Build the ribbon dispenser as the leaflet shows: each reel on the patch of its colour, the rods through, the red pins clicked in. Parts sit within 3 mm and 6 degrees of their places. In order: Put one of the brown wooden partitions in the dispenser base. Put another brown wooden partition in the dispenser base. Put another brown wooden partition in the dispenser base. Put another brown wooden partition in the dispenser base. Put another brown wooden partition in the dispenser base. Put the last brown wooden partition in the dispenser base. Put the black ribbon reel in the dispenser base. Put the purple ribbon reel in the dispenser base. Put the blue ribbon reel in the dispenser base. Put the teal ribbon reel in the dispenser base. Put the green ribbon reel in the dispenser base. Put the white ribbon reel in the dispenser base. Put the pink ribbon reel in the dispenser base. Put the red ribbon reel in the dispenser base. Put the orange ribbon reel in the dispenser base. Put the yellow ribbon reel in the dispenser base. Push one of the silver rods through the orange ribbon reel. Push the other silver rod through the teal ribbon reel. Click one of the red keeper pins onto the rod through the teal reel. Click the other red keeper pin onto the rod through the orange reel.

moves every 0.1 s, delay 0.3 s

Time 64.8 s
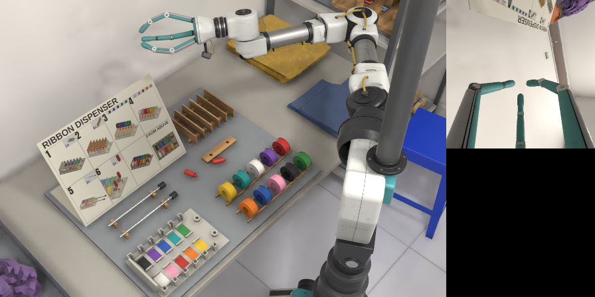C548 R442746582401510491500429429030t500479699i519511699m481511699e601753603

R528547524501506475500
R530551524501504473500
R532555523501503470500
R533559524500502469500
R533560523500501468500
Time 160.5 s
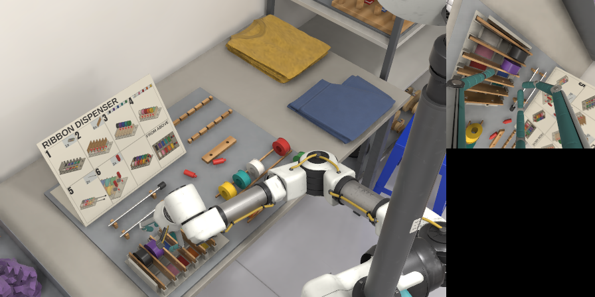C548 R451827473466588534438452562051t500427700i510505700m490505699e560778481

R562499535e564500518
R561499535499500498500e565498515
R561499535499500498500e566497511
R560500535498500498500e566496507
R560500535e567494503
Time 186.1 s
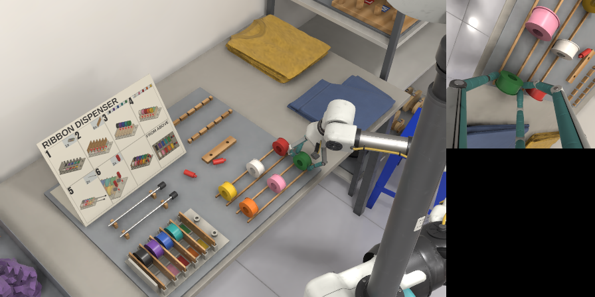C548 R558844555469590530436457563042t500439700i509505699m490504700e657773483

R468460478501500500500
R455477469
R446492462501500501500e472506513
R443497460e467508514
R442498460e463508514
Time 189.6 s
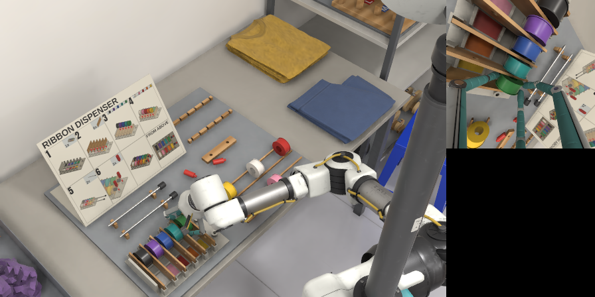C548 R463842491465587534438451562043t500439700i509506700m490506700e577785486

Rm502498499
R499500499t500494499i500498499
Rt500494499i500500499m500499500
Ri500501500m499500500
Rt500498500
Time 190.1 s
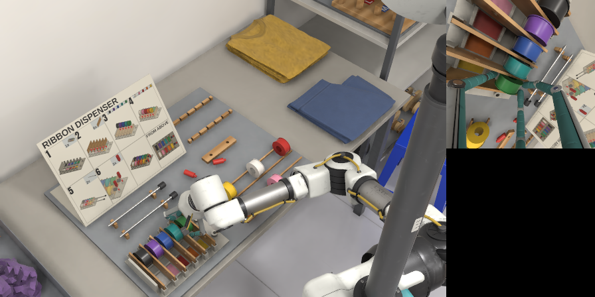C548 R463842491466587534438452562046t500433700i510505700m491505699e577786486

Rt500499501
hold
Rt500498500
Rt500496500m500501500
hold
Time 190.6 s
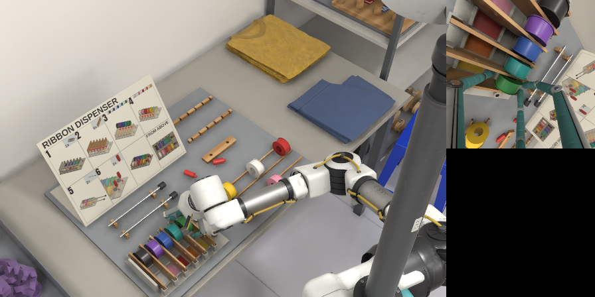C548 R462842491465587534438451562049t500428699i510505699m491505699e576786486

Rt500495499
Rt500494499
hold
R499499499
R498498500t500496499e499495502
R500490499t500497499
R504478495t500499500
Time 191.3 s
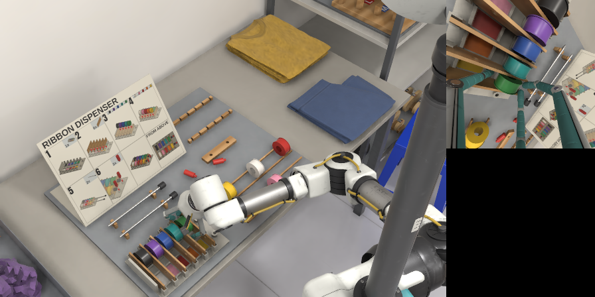C548 R462842492465587534438451562052t500425699i510505699m491506699e576786486

R507465492t500502501
R506458492t500503501
R509462500t500503500
R516476512500500499500
R528490526e530492513
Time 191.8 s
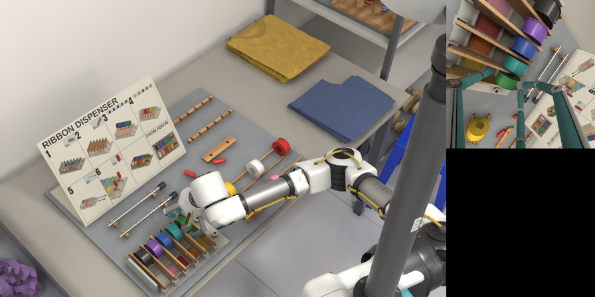C548 R463836491465587534438451562053t500423699i510505699m491506699e577782488

R539497537499500499500e543494514
R546499544499500499500e551494514
R549499546498500498500
R549500546
R548499547
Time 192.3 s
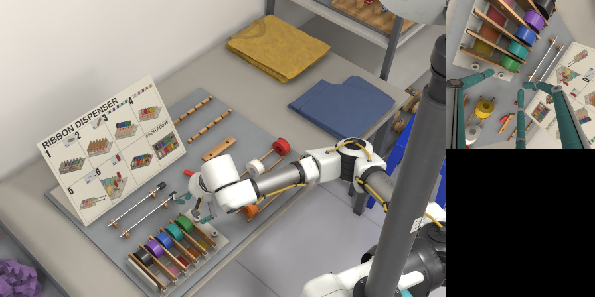C548 R472827497466588534438452562051t500426699i510505699m491506699e585778492

R548499547499500499500
R549499547499500498500e548491503
R549499547e545489501
R549499547499500498500
R548500547
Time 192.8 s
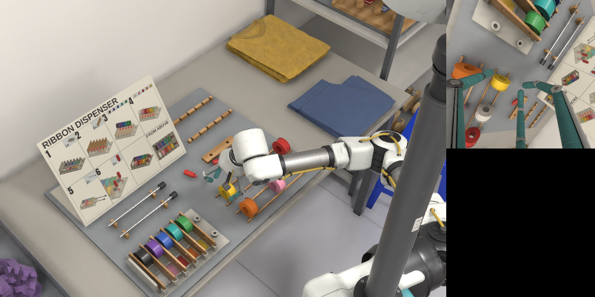C548 R493827517467589532437454563051t500426699i510505699m491506699e607776496

R548502546499500499500
R540509538499500499500
R527519525499500499500
R513521512
R504515504
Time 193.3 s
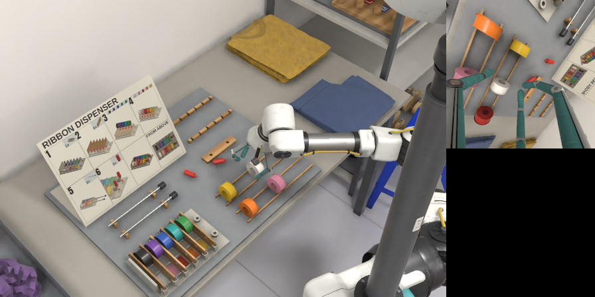C548 R514828538469590530436457563051t500426699i510505699m491506699e625772495

hold
hold
R499499498
hold
R499501499
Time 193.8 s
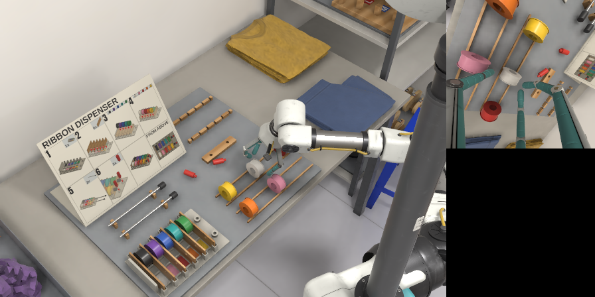C548 R521834545470591529436458564051t500426699i509505699m491506699e630774494

R496509502
R493519505e493506500
R492524506
R494523505
R496515503
R498507500
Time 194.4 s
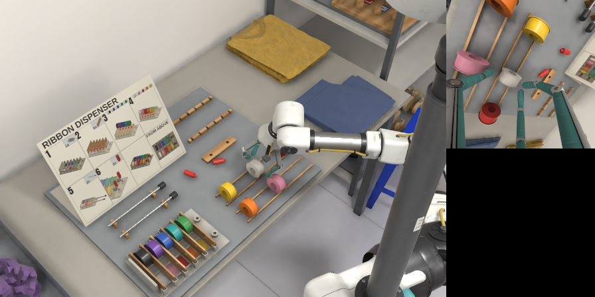C548 R520837546470591529436458564051t500426699i509505699m491506699e628776494

hold
hold
hold
R500499499t500512501
hold
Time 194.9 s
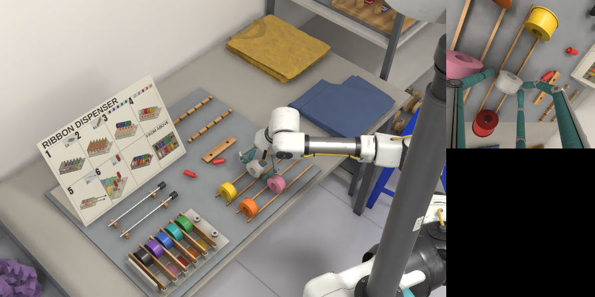C548 R518844547470591529436458564051t500426699i509505699m491506699e626778494

Rt500510500
Rt500506499
Rt500507499
Rt500509500m500498501
Rt500510500i500497500m499497501
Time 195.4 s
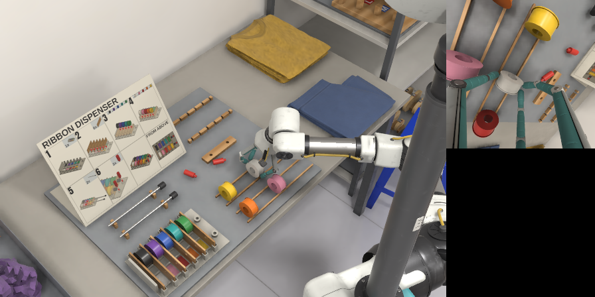C548 R519844548470591530436458564043t500438700i509506699m491506699e626778494

Rt500510500i500495500m499495500
Ri500493499m500493499
Rt500509501i500491499m500491498
Rt500508501m501491498
hold
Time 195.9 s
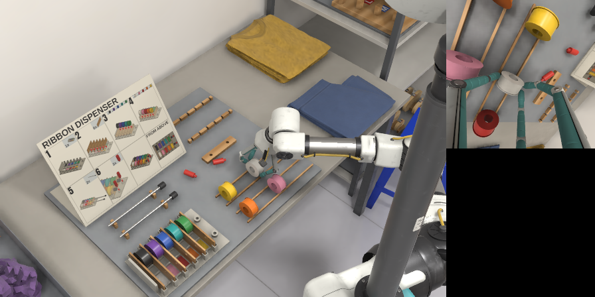C548 R519844547470591530436458564042t500441699i509507700m490507700e626778494

hold
R500483498
R499467497
R493451490501500501500
R486450479
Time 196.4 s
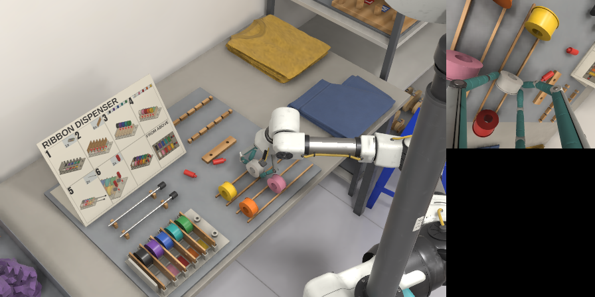C548 R519844548470591530436458564042t500439700i510504700m490504700e626778494

R474462464e487487506
R465479452501500500500e479495505
R460492444e473503503
R458497440501500501500e468508501
R458498440e465509500
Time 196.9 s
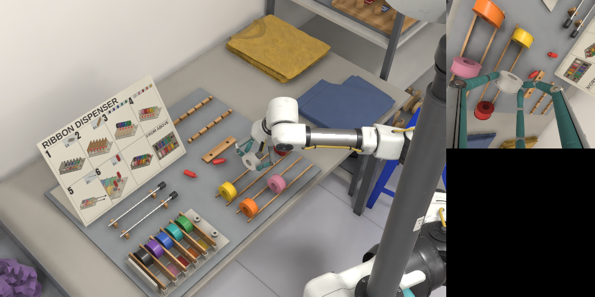C548 R513827540469590530436457563042t500439700i510504700m490504700e625772496

R458499440e462509499
R458499440e458508498
R457499440501500501500e455508496
R457498440e453508494
R458499440e451507492
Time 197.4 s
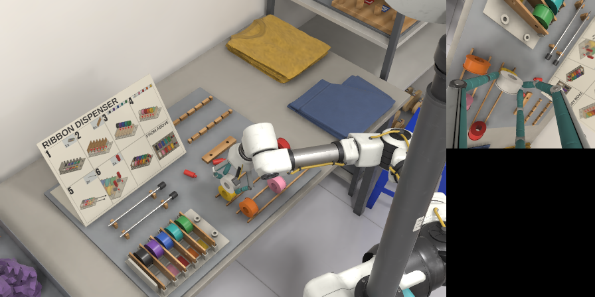C548 R496826516468589531437455563042t500439700i510504700m490504700e611774496

R458499440501500501500e449506489
R458499440
R458498440
R458498441
R458498440501499501500
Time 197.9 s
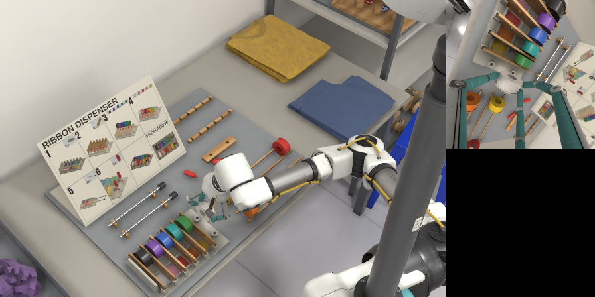C548 R478826491467589533437454563042t500439700i510504700m490504700e590777493

R458499441e447501474
R458499440501500501500e447499471
R460500443501500501500e450498469
R468507453
R478514467
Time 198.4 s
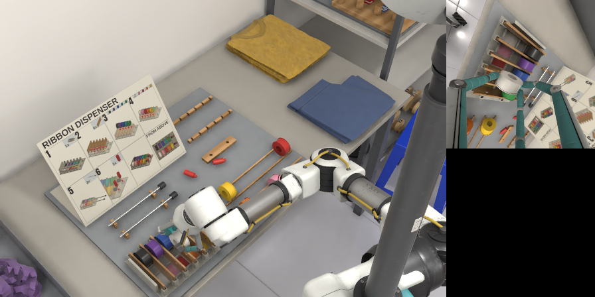C548 R460826466466588533437453562042t500439700i510504700m490504700e566779484

R488514482500500501500
hold
hold
hold
hold
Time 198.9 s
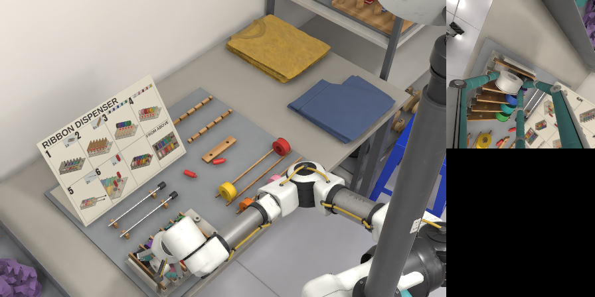C548 R449830450466588534438452562042t500439700i510504700m490504700e551780473

hold
hold
R501499499
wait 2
R500502500t500502500i500501500m500501500
R499507500
R499517500
R500525500m500499500
R500529500
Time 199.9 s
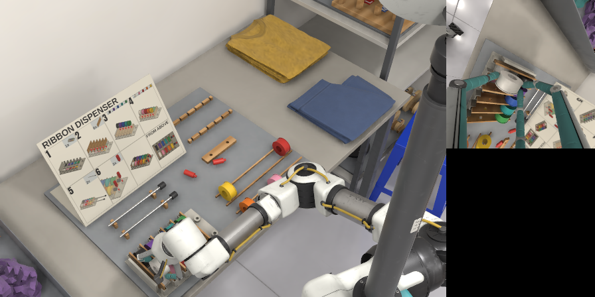C548 R449830450465587534438451562042t500439700i510505700m491505700e551781473

R500526499e503510498
R500517499
hold
hold
hold
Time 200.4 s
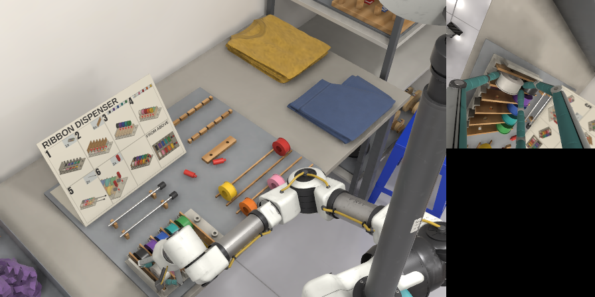C548 R449840450466588534438452562043t500439700i510506700m490506700e552786472

Rt500494499i500499499
Ri500498499m500498499
Rt500494499
Rt500497500
Ri500501500m500501500
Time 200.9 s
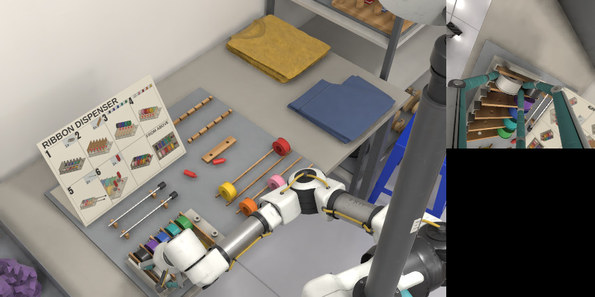C548 R449842450465587534438452562045t500435699i509506699m490506700e552786472

Rt500499500
Rt500498500
hold
hold
Rt500499500
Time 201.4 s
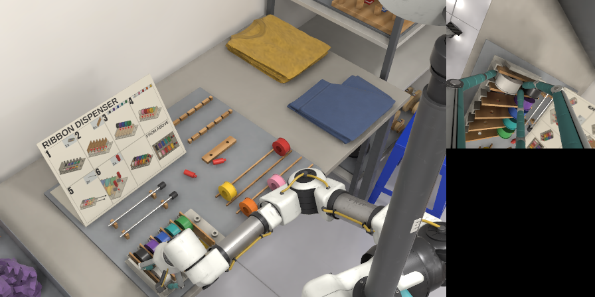C548 R449842450465587534438452562048t500430699i510505699m491505699e552786472

Rt500499500
Rt500499500
Rt500499500
hold
R500498499t500499500
R499497501
R500489499t500499500
R504478495
R507466491
R507458492t500499500
R510463501e501483508
R518476513500501499500
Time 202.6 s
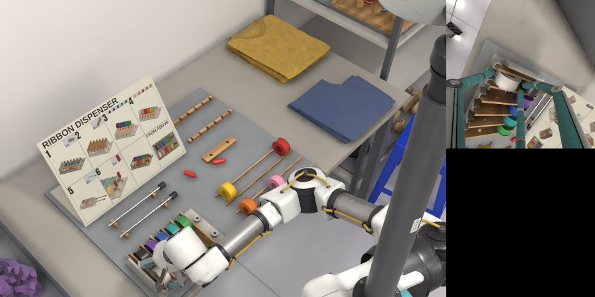C548 R449839450465587534438452562050t500427699i510505699m491505699e552785472

R530490526
R541497537
R548500544499500499500e555502532
R552500547e560500532
R552499548499500499500e563498529
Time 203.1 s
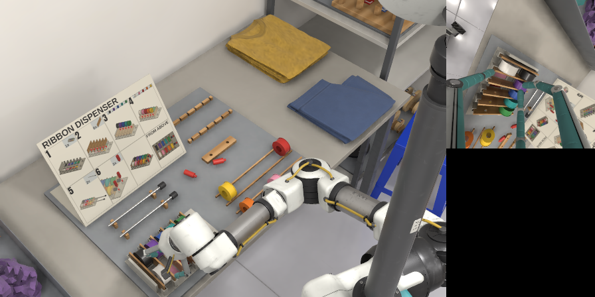C548 R455827453466588534438452562051t500426699i510506699m491505699e555780477

R552499547e564498525
R552499547499500498500
R552500547
R551500547
R551500547
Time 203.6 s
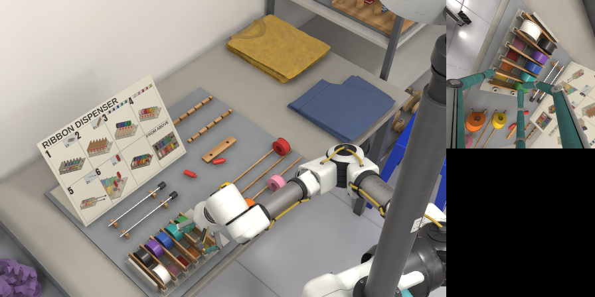C548 R476827473466588533438453562051t500426699i510506699m491505699e580781490

R551499547500500499500e566491505
R551499547499500499500e565488502
R551499547499500498500e563487499
R551499547e561488495
R551499547e558488492
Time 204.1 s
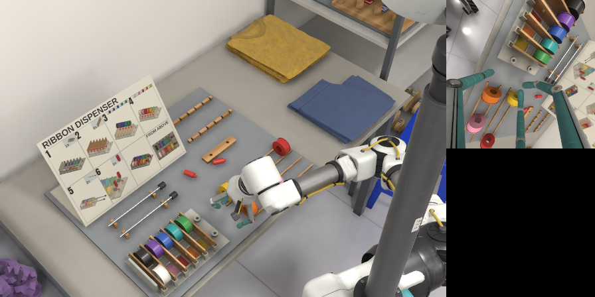C548 R499827493467589532437454563051t500426699i510506699m491505699e608779495

R551499547499500499500
R551500547
R551502547499500499500
R543508539
R530519526
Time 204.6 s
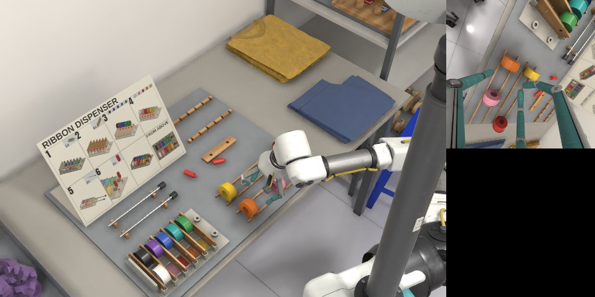C548 R521827514469590531436456563051t500426699i510506699m491505699e634774493

R515522513
R505516504
hold
hold
hold
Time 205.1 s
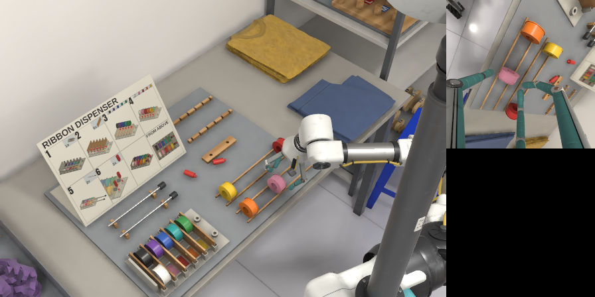C548 R537833529469591529436458564051t500426699i510506699m491505699e648773488

R500499499
hold
R498505501
R495514503
R492523505e493508501
R492525505
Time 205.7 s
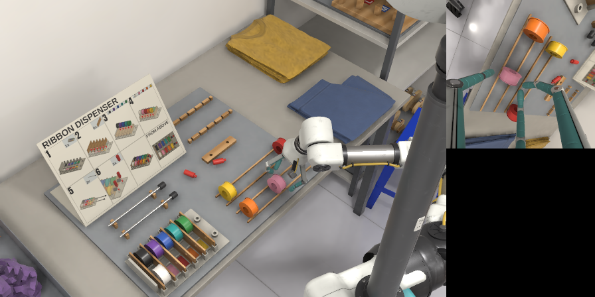C548 R537835529470590530436457564051t500426699i510506699m491505699e648774488

R494520503
hold
R499504499
hold
hold
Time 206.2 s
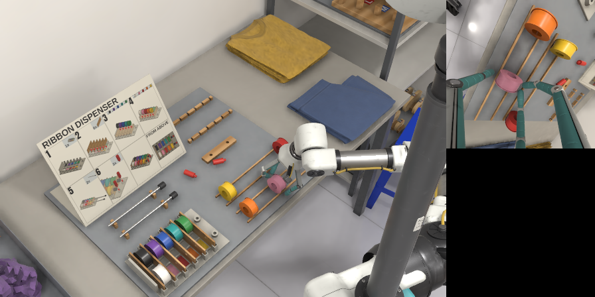C548 R535843532470591530436458564051t500426699i510506699m491505699e646777488

hold
Rt500512501
hold
Rt500510500
Rt500506499
Rt500508499
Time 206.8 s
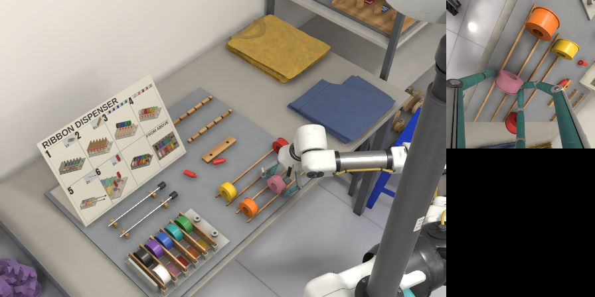C548 R535844532470590530436457564048t500430699i510506699m491505699e646778488

Rt500510500i500499501m500499501
Rt500510501i500497501m500497501
Ri499494500m500494501
Ri499492499m500492499
Rt500507500i499490497m501490497
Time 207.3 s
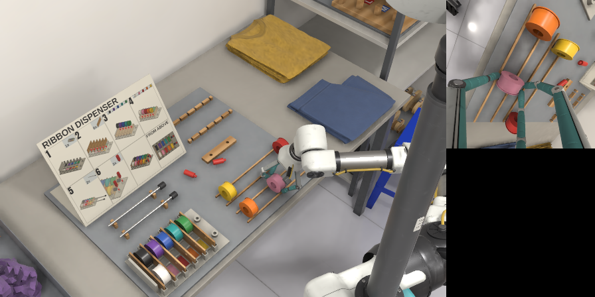C548 R535844532470590530436457564043t500441699i510508700m490508700e646778488

Rt500508500i500491498m499492498
hold
hold
hold
hold
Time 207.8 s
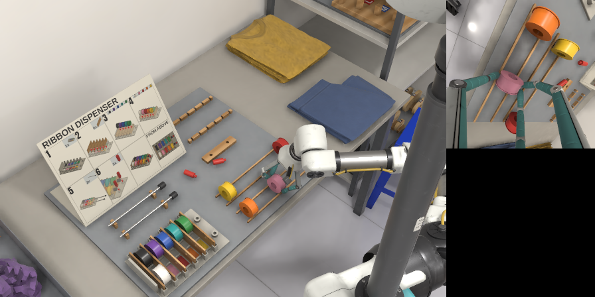C548 R535844532470590530436457564042t500439700i509505700m490505700e646778488

R499498499
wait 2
R499485498
R499470497
R494454493
R488450487501500500500
R474460475e482487511
R463477464501500501500
R454490456
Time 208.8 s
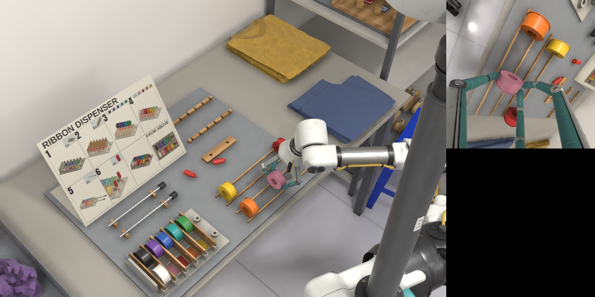C548 R535836531470590530436457564042t500439700i509505700m490505700e646775489

R452496454
R451498453501500500500
R451499453501500501500e451509507
R451498453
R452498453
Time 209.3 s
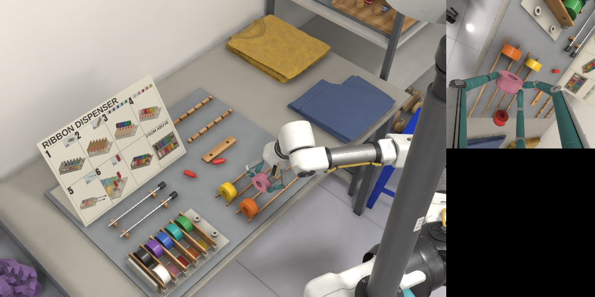C548 R520826517469590531436456563042t500439700i509505700m490505700e633774494

R452498453501500501500
R452499453
R452499453501500501500e443505494
R451498453e441503491
R451498453501500501500e442503488
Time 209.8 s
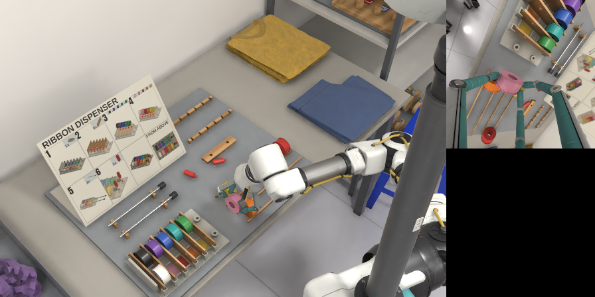C548 R499826498468589532437455563042t500439700i509505700m490505700e609777496

R452498453e442503485
R452498453501500501500e443502482
R452498454501500501500e444500479
R451498453e445500476
R454500455501500502500e449500474
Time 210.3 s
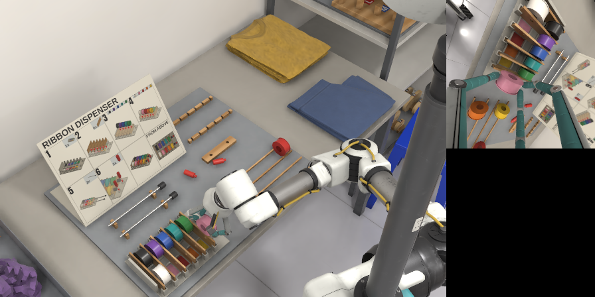C548 R479826478467588533437453562042t500439700i509505700m490505700e584779491

R464508464
R476515476
R488513488
R495508494
hold
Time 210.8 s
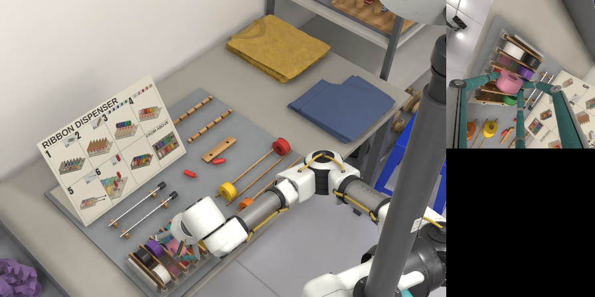C548 R459826460466588534438452562042t500439700i509505700m490505700e561779481

hold
R500499499
hold
hold
R499503500t500503500i500501500m501501500
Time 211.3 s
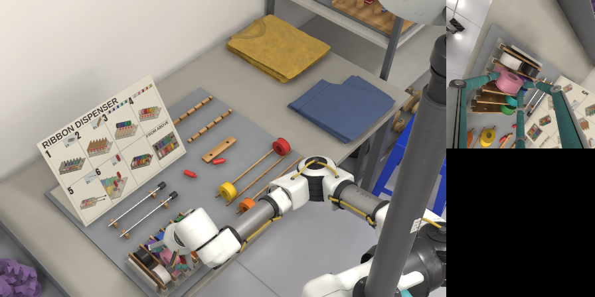C548 R456830457465587534438451562042t500439700i509505700m490505700e558781478

R499508500t500502500
R499518501
R500526500t500501500i500498500m499498500
R500529500
R500526499
R500517499
Re501500500
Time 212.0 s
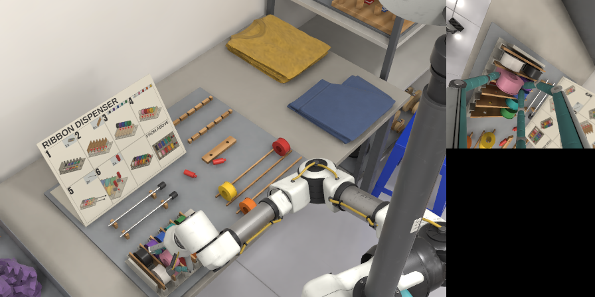C548 R456835457465587534438451562043t500439700i510507700m491507700e559784478

hold
hold
Ri500499500m500499500
hold
Rt500494500i500499499m501499499
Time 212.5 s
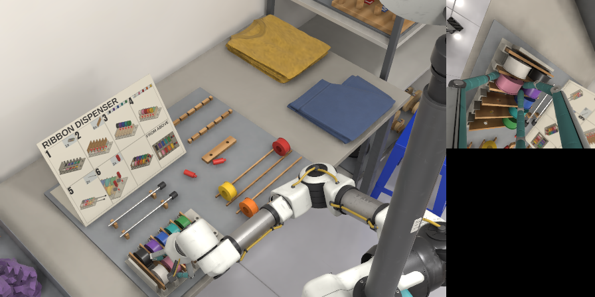C548 R456842457465587534439451562043t500438700i509506700m490506700e560787477

Ri501499499m500499499
Rt500494499i501499499m500499499
Rt500494499
Ri499500500
Rt500498500
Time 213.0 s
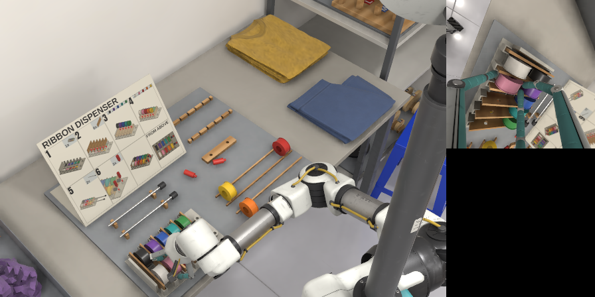C548 R456842457465587534438451562046t500433699i510505699m491505699e560786477

Rt500499501m500500501
hold
Rt500498500
Rt500498500m499501500
hold
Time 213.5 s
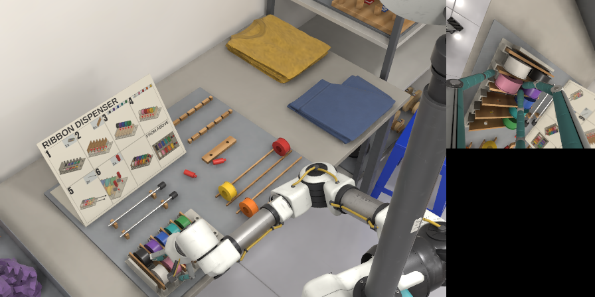C548 R456842457465587534438451562050t500428699i509505699m491505700e560787477

hold
hold
hold
hold
R500500499
Rm500499500
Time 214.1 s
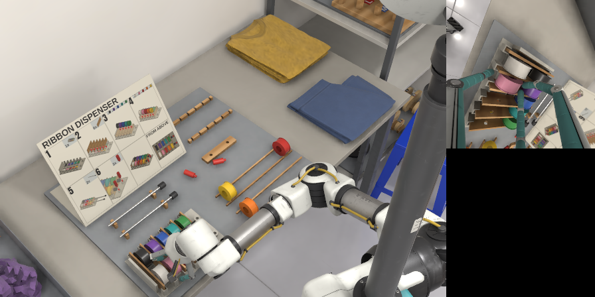C548 R456842457465587534438451562052t500426699i509505699m490506700e560786477

hold
Rt500499500
Rt500498500
hold
Rt500497499
hold
R499499499t500497499
R498497500m500501500
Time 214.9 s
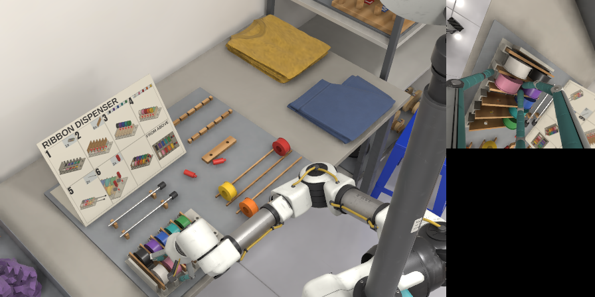C548 R456842457465587534438451562051t500426700i509505699m490505700e560787477

R500490499t500498500
R504478495t500501501
R507466492t500503501
R506458492m500499500
R508462501500500499500
